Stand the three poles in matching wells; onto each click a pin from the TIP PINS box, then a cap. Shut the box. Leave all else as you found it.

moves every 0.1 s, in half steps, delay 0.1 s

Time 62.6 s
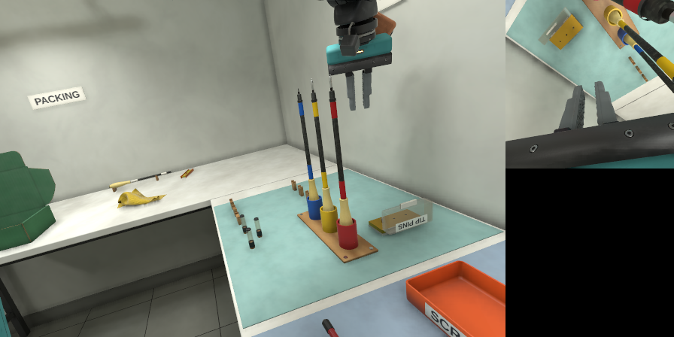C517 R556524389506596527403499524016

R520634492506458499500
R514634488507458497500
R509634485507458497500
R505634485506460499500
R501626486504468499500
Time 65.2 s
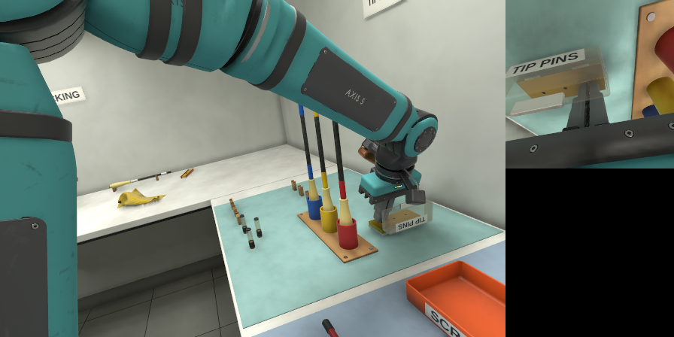C517 R560587386492594533402500478003

R500452500
R506418503498506498500
R511392506496514497500
R514372511496522497500
R515364515496528497500
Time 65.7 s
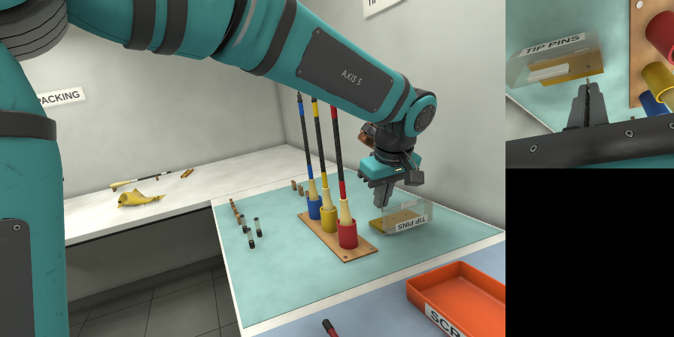C517 R562573387494594533402500483003

R511360518496532497500
R507358520497534495500
R496356520499534496500
R490358522498536498500
R479360523500538498500
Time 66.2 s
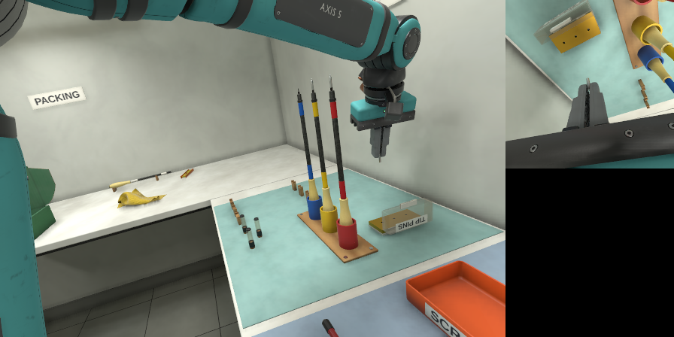C517 R563546391503595531400502504003

R471362523500538498500
R457366524502540498500
R447370525502542500500
R434376524504542501500
R424382524506542501500
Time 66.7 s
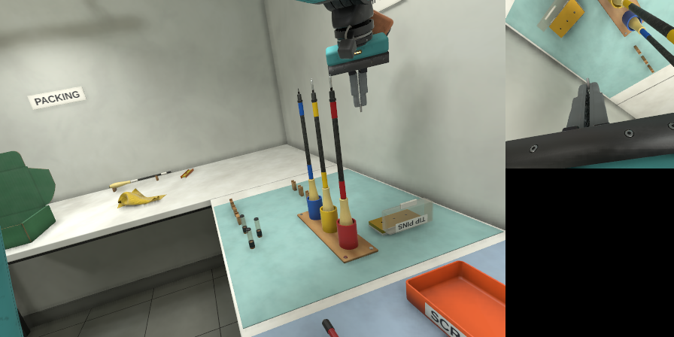C517 R557518396512595528406503533003

R415398529506540501500
R406416535506536501500
R404446543504526501500
R410474548504516501500
R429502542
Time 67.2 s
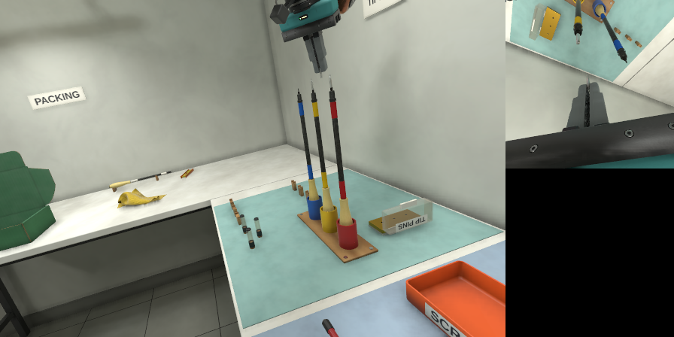C517 R537497405520594527419501559003

R452520530
R475520514
R489512504
R496502499500500500500
hold
